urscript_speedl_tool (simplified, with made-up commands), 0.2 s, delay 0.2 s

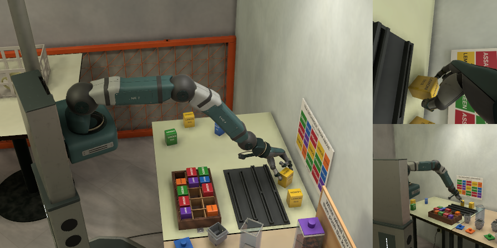R 380 1298 1380, 46 77 -45, 69 0 72, 39, tips 15 9 124, 15 84 125, 6 44 72. Base. Camera 1356, -1 60 80, 100 2 0

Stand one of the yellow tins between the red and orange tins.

speedl(in_tool([-0.058, 0.003, -0.067, 0.06, 0.65, 0.85]), a=5)
rq_move(152)
set_thumb([0.000, 0.005, 0.000])
set_index([0.000, -0.008, 0.000])
set_middle([0.000, 0.000, 0.005])
set_base([0.000, 0.000, 0.00])
